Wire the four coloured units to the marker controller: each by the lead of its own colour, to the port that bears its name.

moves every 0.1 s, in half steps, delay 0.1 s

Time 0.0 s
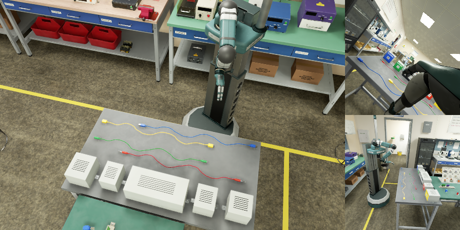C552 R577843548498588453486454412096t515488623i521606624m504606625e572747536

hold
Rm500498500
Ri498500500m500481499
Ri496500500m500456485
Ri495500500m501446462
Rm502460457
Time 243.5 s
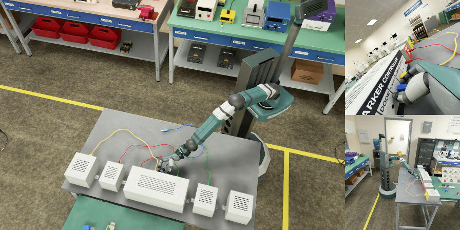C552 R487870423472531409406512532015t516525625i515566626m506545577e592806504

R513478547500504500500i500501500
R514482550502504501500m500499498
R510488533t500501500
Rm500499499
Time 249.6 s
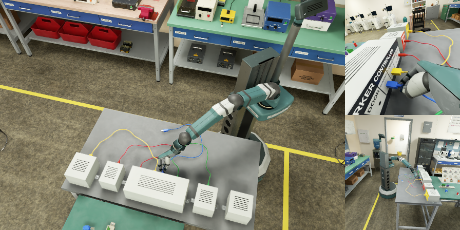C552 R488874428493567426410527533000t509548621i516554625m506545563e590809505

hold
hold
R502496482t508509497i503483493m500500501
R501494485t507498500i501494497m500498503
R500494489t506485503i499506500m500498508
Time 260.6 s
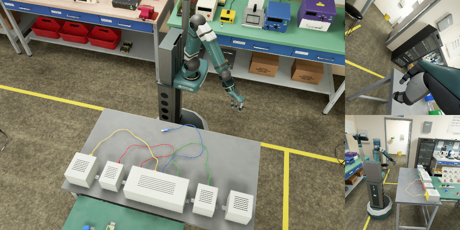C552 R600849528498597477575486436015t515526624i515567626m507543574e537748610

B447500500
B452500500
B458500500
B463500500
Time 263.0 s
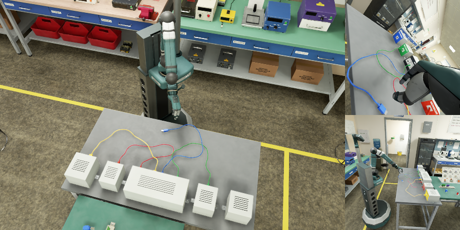C552 R501850511485597482529487405015t515526624i515567626m507543574e491748617

R500500500 B500500462
B500500474
R502500501 B500500487
hold
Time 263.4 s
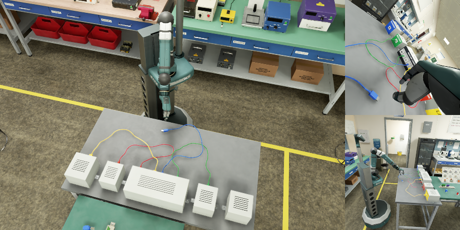C552 R488850510484597483519487403015t515526624i515567626m507543574e489748616

hold
hold
R500506500
R496538501
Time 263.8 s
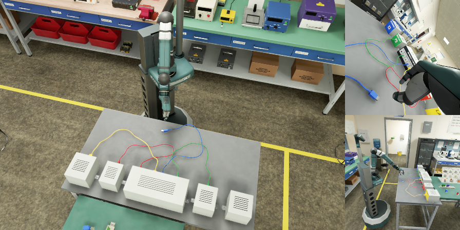C552 R488850510484597483519486403015t515526624i515567626m507543574e489748616

R493572502499500502500
R490590503
R490584503499500504500
R493552502
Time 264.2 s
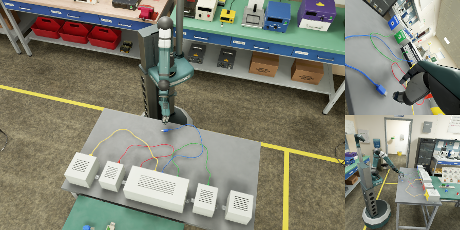C552 R487865510483597483519487403015t515526624i515567626m507543574e489749606

hold
R499500502
hold
hold
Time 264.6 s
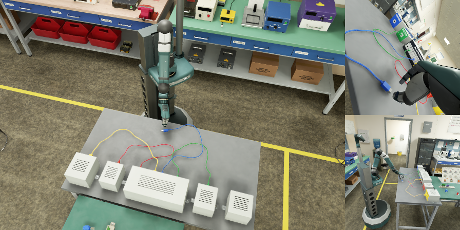C552 R486869510482597483519486403015t515526624i515567626m507543574e488751599

hold
R512516489511496500500
R522534478520494498500
R522540478520496498500
R515534486513496498500
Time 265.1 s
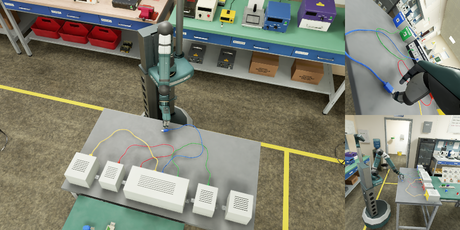C552 R488873508482598489521493403015t515526624i515567626m507543574e489752594

R511526493506498500500
R506524496
R502524501502500501500
R501522503
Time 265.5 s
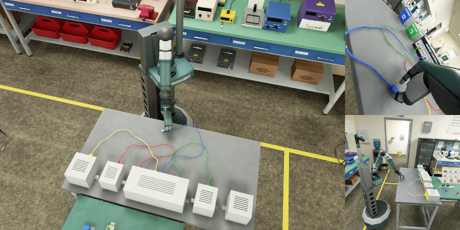C552 R490879507483598495523499403015t515526624i515567626m507543574e489755587

R502512501500500500500
hold
hold
Rt500506500i500494500
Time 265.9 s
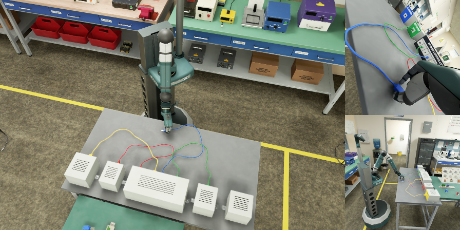C552 R491882507483598496523500403015t515526624i515567626m507543574e489756585

hold
Rt500506500i501493500
Rt500505500i501493500
Rt500504500i501493500
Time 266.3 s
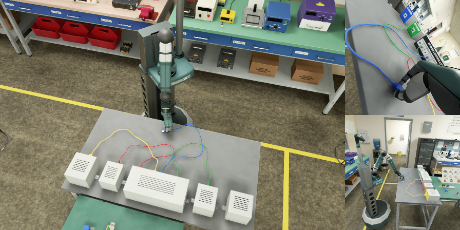C552 R491882507483598496523500403006t515531625i516561626m507543574e489756585

Rt500502499i500496498
Rt500506498i501492497m500500497
Rt500507498i501493497
Rt500509498i501493498m500500497
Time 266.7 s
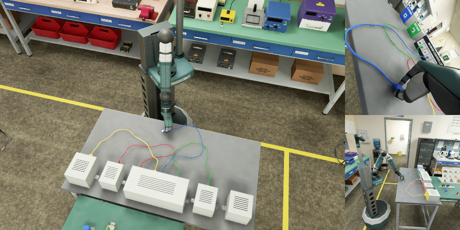C552 R491882507483598496523500403005t515531625i516558626m507544572e489756585

Rt501509498m500500497
Rt501508498m500500497
hold
Ri501492498m500500497
R498500499499498502500
